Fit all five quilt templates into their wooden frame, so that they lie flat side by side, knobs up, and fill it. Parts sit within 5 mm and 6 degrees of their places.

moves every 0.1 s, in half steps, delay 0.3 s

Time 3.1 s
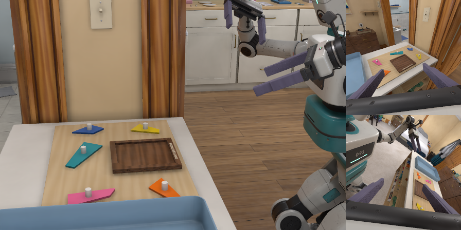C520 R564573646496552415413457478128e585602739 L557581531419546535535491593128e640618492

hold
B503500495
B509500481
B517499464
L495502503 B525499449
R498502504 B529499439
B530498436
R501500502 B529498441
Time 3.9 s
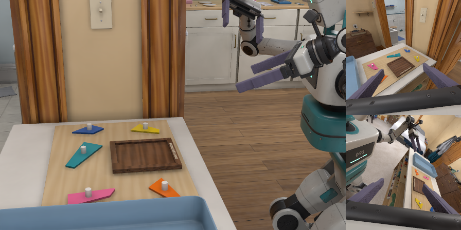C520 R561573653489552415411457485128e587602743 L545581538421546541542491590128e629618493

L501498502 B524499451
B517500464
R502498496 L503498498 B508500482
hold
L504500495
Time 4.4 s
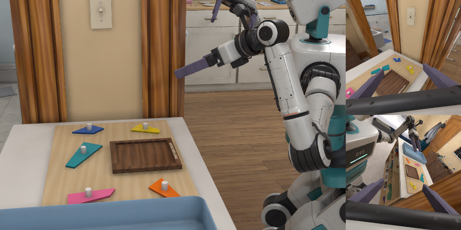C520 R553574674472552420410457504128e599602757 L513581566432547557560491579128e585617504

L502500496
hold
hold
hold
hold
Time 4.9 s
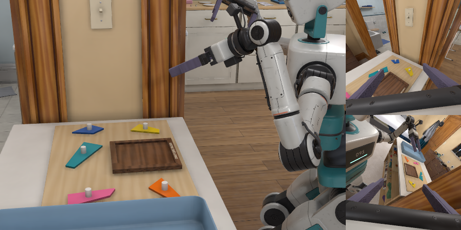C520 R553573676470552420410457505128e601602758 L512581568433546558561491578128e579618506

L497500499
L494502499501498497500
L490506499502496496500
L485508498504496495500e492504505
L480510499505496492500e487504506
L475512497505494490500e487500506
L469514496507490488500e487498506
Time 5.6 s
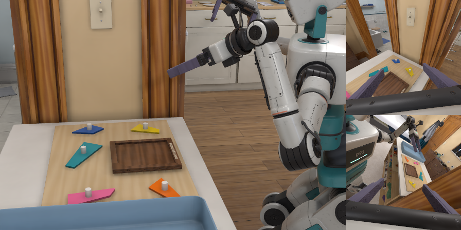C520 R553573676470552420410457505128e601602758 L510582568433547557560489579128e579617506

L465518497507490488500e485500507
L460522497507488486500e483496506
L457524496506486484500e481496507
L455528496506486484500e482498509
L452532495506484484500e480498510
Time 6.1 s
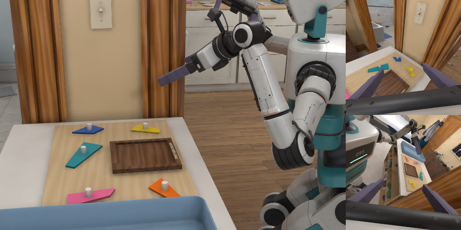C520 R553573676470552420410457505128e601602758 L502586567434551555552478582128e576618508

L450536496505482482500e478494510
L447538496503480482500e478492510
L448540493501478483500e479492511
L449544490501478483500e479492511
L447548489501476483500
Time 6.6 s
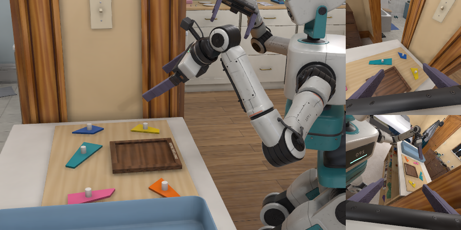C520 R553573676470552420410457505128e601602758 L489595566436559548534466587128e570616510

L447548484498474482500
L451548479495474484500e479484511
L453548475493472485500e484482508
L456546469492472488500e484480508
L458544465491472489500e484480508
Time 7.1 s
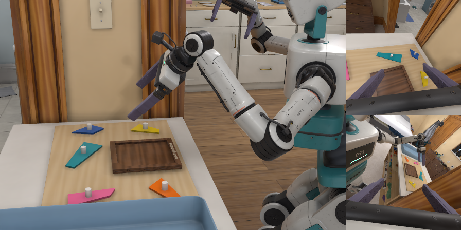C520 R553573676470552420410457505128e601602758 L475607562438571534508463592128e564613513

L461542458487470491500e484478508
L465536453486470493500e487476506
L468532449487470494500e491474504
L472528445486470497500e491474504
L476524440485470498500e490480506
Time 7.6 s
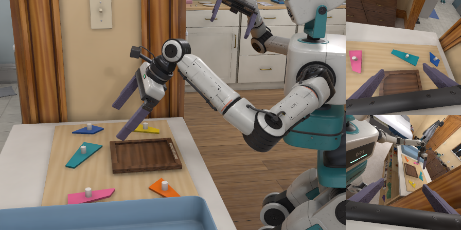C520 R553573676470552420410457505128e601602758 L463620552440580510478472594128e559608516

L479518437483472499500e492480505
L482512438484474501500e492480505
Re500498500 L486506438485474503500e495480503
L490504440485476503500e497482502
Re501500502 L493500441485478503500e498482501
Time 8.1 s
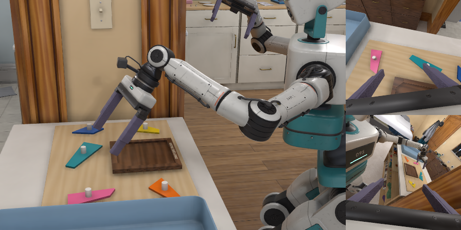C520 R553573676470552420410457505128e601602758 L456626536444581482453486587128e556602517

L493498445486480504500e497486502
L495492448488482503500e499488503
L498492456488486503500e501484502
L500494462491488504500e502488499
L500494467492490503500e498496501
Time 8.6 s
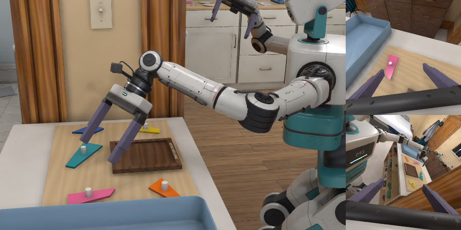C520 R553573676470552420410457505128e601602758 L454626520448576460435496576128e555597518

L501494476494492502500e498496501
L500496486497494502500e498496501
L500498493498496501500e504494500
hold
hold
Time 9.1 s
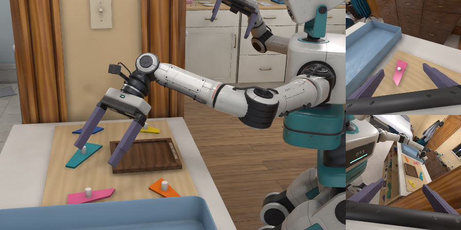C520 R553573676470552420410457505128e601602759 L454625511451571450428500569128e555595518

hold
hold
L500520486500500500460
L501538471498500501460
L500544467498500501460
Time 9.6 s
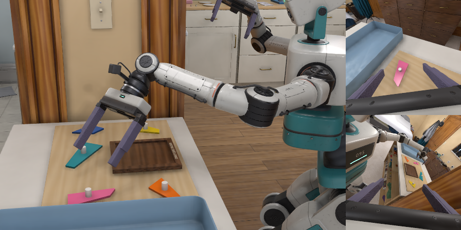C520 R553573676470552420410457505128e601602758 L454624511452571449427500569128e555594518

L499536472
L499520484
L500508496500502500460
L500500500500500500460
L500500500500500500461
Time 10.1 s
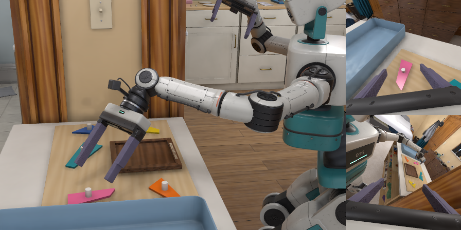C520 R553573676470552420410457505128e601602758 L454633504451570448427500569098e557596516

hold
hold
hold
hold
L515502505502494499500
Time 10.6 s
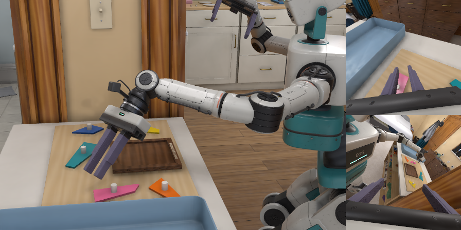C520 R553573676470552420410457505128e601602758 L454634504451570449428500569030e558597516

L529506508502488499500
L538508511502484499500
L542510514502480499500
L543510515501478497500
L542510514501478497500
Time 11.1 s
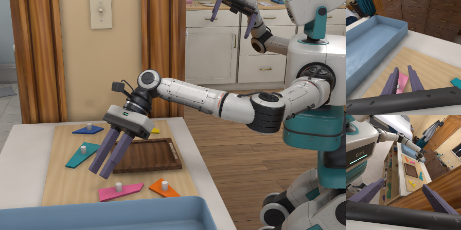C520 R553573676470552420410457505128e601602758 L458634505454571446424500565030e558597515

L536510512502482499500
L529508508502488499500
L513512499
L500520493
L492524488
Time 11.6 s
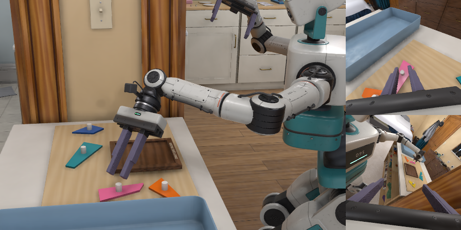C520 R553573676470552420410457505128e601602758 L469637509465572440413500550030e559597515

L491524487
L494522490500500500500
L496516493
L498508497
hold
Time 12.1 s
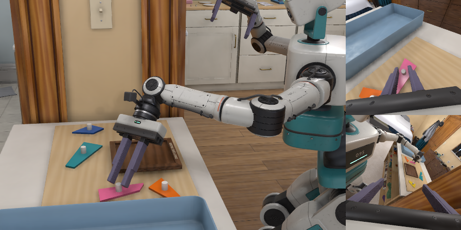C520 R553573676470552420410457505128e601602758 L468642506466572440413500549030e559598515

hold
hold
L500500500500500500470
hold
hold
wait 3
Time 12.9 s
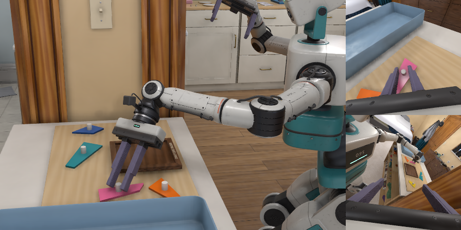C520 R553573676470552420410457505128e601602758 L468644506466572440413500549030e559599515

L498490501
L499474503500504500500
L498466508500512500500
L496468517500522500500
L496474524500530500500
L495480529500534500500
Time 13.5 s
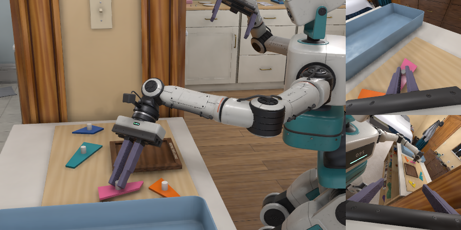C520 R553573676470552420410457505128e601602758 L468641506466572440413500550014e559598515

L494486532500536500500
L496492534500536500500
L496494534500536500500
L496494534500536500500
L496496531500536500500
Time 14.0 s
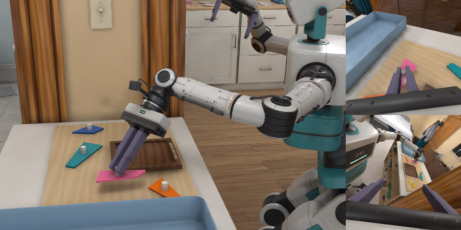C520 R553573676470552420410457505128e601602758 L467635513451572451430500572014e566598510

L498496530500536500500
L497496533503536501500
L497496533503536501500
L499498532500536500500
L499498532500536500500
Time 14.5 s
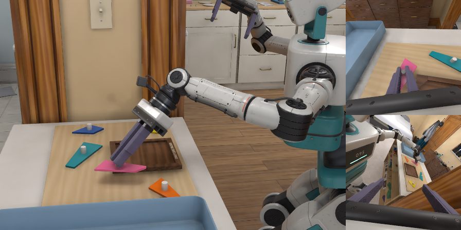C520 R553573676470552420410457505128e601602758 L466634521437572470458501591014e573598506

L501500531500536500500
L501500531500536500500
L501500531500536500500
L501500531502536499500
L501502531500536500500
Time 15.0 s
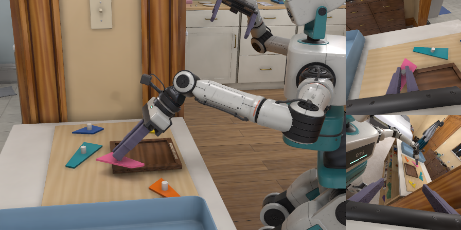C520 R553573676470552420410457505128e601602758 L465633530431572494491500600014e579598503

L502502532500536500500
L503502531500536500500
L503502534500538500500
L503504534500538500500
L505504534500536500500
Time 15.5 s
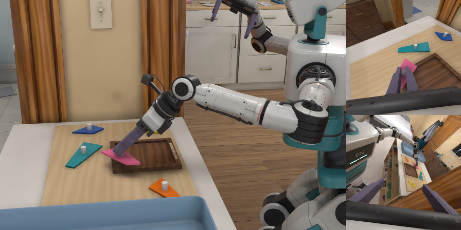C520 R553573676470552420410457505128e601602758 L465633539433572517525500597014e581598503

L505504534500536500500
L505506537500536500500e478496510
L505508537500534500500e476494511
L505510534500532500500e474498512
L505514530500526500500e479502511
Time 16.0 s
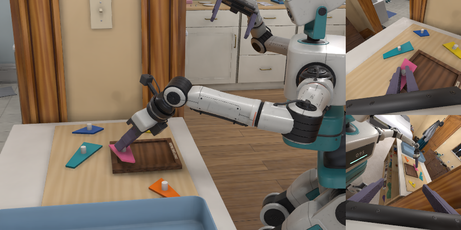C520 R553573676470552420410457505128e601602758 L466634548443572539557500582014e577598504

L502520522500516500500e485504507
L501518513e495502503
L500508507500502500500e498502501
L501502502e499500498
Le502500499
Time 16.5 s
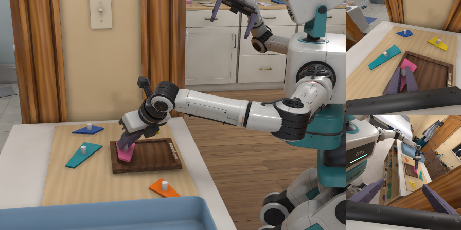C520 R553573676470552420410457505128e601602759 L467638556455572553576500565014e571598507

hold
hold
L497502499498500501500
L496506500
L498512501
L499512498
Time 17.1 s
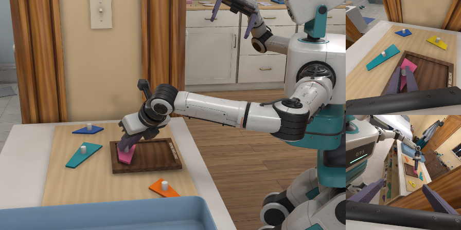C520 R553573676470552420410457505128e601602759 L467639557455572553576500564014e571598507

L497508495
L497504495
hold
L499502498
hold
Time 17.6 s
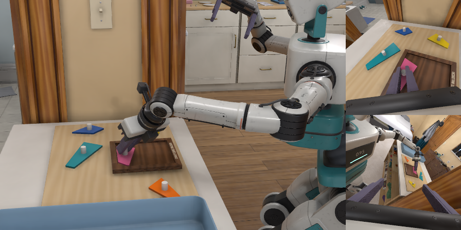C520 R553573676470552420410457505128e601602759 L467641557455572553576501564014e571598507

hold
hold
L500500500500500500515
hold
hold
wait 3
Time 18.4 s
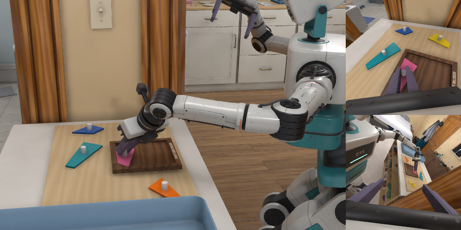C520 R553573676470552420410457505128e601602759 L466642557455572553576500565027e570598507

L503490498
L508470495
L516454506500496500500
L523448533500488500500
L526456559500480500500
L526470578499474498500
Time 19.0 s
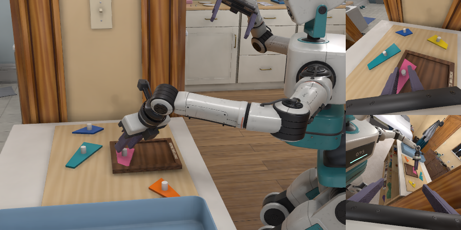C520 R553573676470552420410457505128e601602759 L468638556455572552576501565029e571598507

L526482588499470498500
L524490589499468498500
Re498500501 L526496588501466497500e462492519
L526500588501466497500e450488530
L526506588502466499500
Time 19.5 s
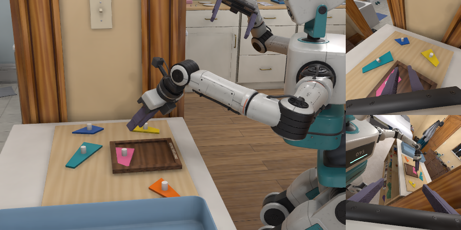C520 R553573676470552420410457505128e601602759 L474629575445573540560501580029e573596506

L524514589501466497500
L521520584501470497500
L518524576502474499500
L510530560502480499500
L499534536499488498500
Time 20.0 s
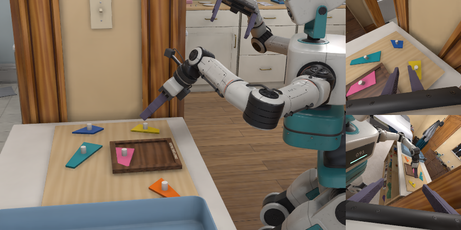C520 R553573676470552420410457505128e601602758 L481630599436574521532501595029e557594516

L494526516
L496514505
hold
hold
hold
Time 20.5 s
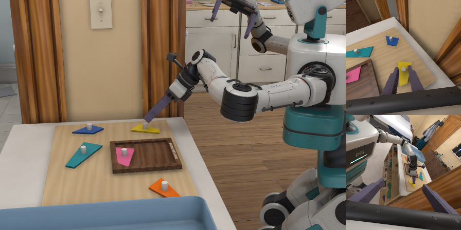C520 R553573676470552420410457505128e601602758 L482637610435575513520501598029e544595529

L491514501
L483528504
L483532504
L485526503e498504501
L492516503
hold
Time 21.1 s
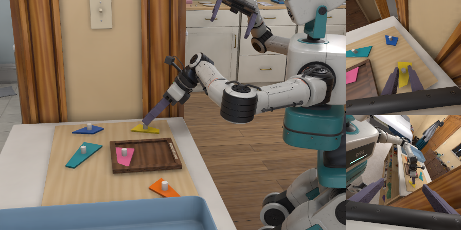C520 R553573676470552420410457505128e601602758 L480641611435575513520501598029e544596530

hold
hold
hold
L500500500500500500470
hold
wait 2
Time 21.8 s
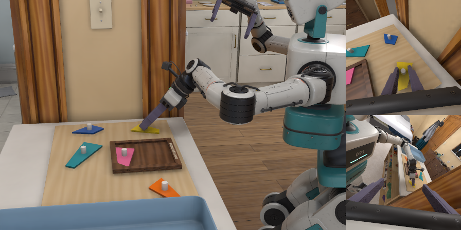C520 R553573676470552420410457505128e601602759 L478644611435575513520501598029e544597530

L500496500
L501480497
L500462488501498502500
L501456464501494502500
L504460436500490500500
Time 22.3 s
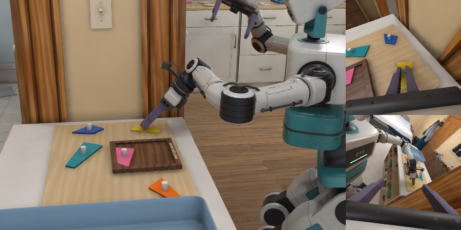C520 R553573676470552420410457505128e601602759 L478644611435575513520501598014e544597530

L504470414500486500500
L503478401500482500500
L505486397499482498500
L505488397499482498500
L505496397500480500500
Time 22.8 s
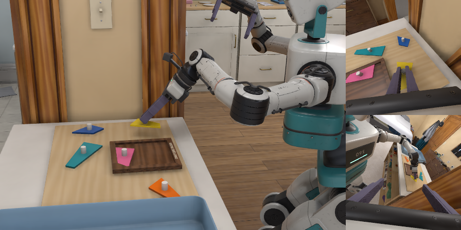C520 R553573676470552420410457505128e601602759 L479634596433574508511500599014e550594523

L504506395500480500500
L504512395500482500500
L505514400500482500500
L504516407498484501500
L504518417497488499500
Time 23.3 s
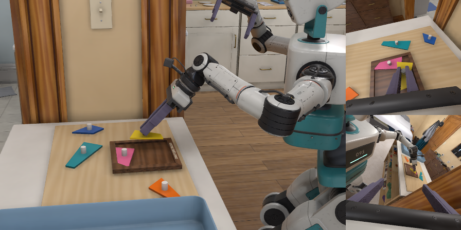C520 R553573676470552420410457505128e601602759 L481633567433575496494500600014e566596510

L503522441499492498500
L503524467
L500516486
hold
hold
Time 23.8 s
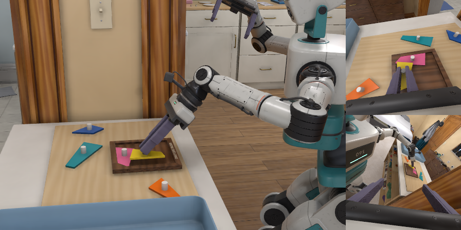C520 R553573676470552420410457505128e601602759 L482638546435575488483500599014e580597503

L501500502
hold
L501502502
L501504502
L501510502
L500512500
L496510498
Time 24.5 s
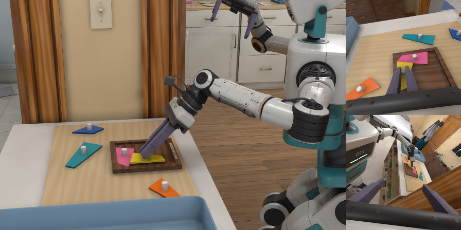C520 R553573676470552420410457505128e601602759 L482640545435575488483500599014e581597503

L495506496
L498504497
L499502498
hold
hold
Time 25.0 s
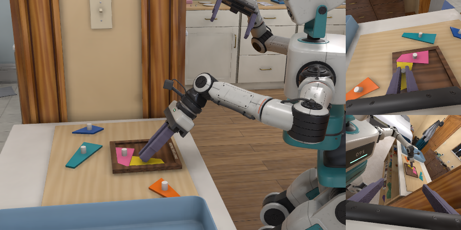C520 R553573676470552420410457505128e601602759 L481642545435575488483500599014e581597503

L500500500500500500516
hold
hold
hold
L502498499
L509480499
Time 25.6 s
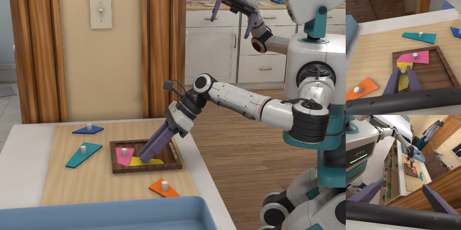C520 R553573676470552420410457505128e601602759 L481642545435575488483500599030e581597503

L517462496500498500500
L525454487500488500500
L529456472500476500500
L528468458500470500500
L525480451500466500500
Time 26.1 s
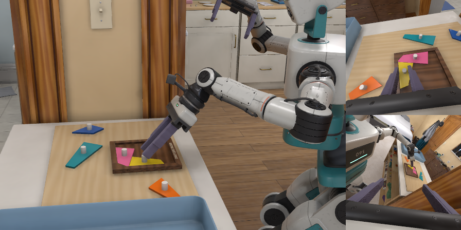C520 R553573676470552420410457505128e601602759 L484637544435575487481500598030e583597502

L526490448500464500500
L524494449500464500500
L523500450499466498500
L524504452499466498500
L523506450500464500500
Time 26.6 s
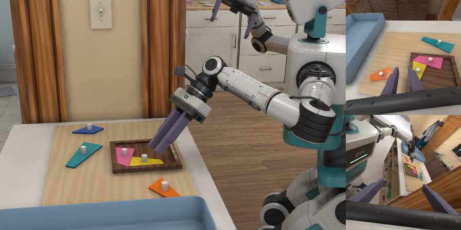C520 R553573676470552420410457505128e601602759 L492630532441574469453500588030e584596502

L524508449500464500500
L523514450500468500500
L517522453497472499500
L509528466497478499500
L499528479500486500500
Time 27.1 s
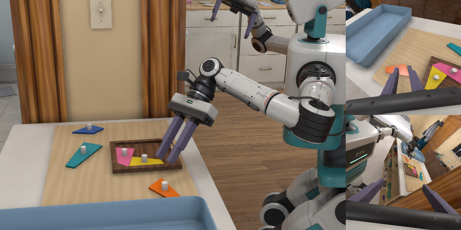C520 R553573676470552420410457505128e601602759 L498632519454575452427500569030e584596502

L498518489
hold
L500500500
hold
L498502501
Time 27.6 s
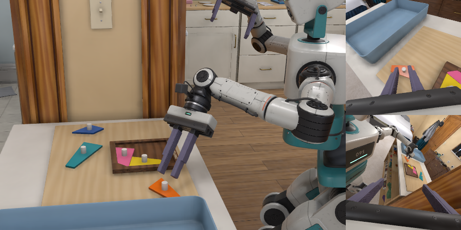C520 R553573676470552420410457505128e601602759 L500638512462575445418500557030e583597502

L497510495
L494518490
L492522488
L491524489
L492520491
L496516493
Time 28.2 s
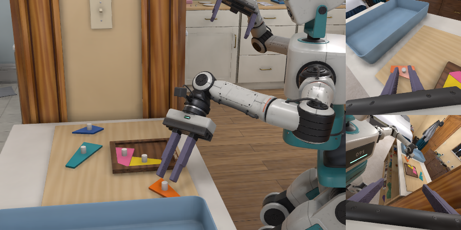C520 R553573676470552420410457505128e601602759 L499640510462574445418500558030e584597502

L498508497
L499502498
hold
hold
L500500500500500500470
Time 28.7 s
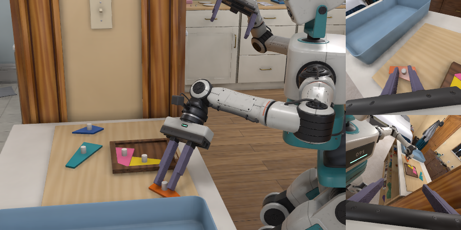C520 R553573676470552420410457505128e601602759 L497644509462574445418500558030e584597502

hold
hold
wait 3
L498490501500502500500
L499472503500504500500
L495458508500512500500
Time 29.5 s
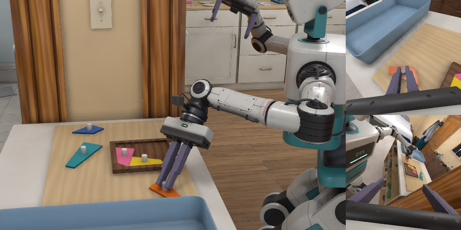C520 R553573676470552420410457505128e601602759 L497644508462574445418500558015e584597502

L490456518500524500500
L485464529500532500500
L482474538500536500500
L479484542500538500500
L480490543500538500500
